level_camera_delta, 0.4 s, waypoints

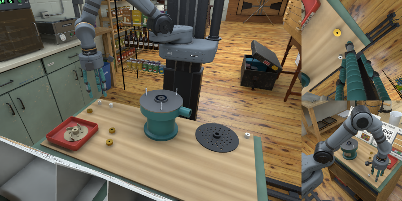R -269 435 790, 2 100 0, -92 2 39, 62. Base. Camera 1334, -1 52 85, 100 2 0

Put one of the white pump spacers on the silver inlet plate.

R496522501500500502500 B500500500
